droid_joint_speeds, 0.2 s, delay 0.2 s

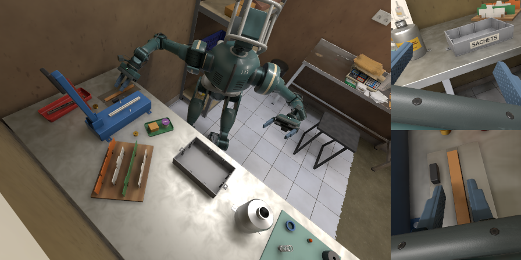R joints 113 130 -101 131 -121 61 32, 317 -562 849, 68 -34 -64, -45 -89 0, 31. L joints -36 54 48 139 -67 34 -59, 382 272 946, 75 -66 -6, -62 -66 -42, 110. Torso joints 209. Base. Camera 982 -134 1585, -59 3 -81, -21 96 19

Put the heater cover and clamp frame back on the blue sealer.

[0.00, 0.03, -0.20, -0.01, -0.16, -0.15, 0.05, 0.75, 0.00, 0.00, 0.00, 0.00, 0.00, 0.00, 0.00, 0.00, 0.001, 0.000, 0.000, 0.00]
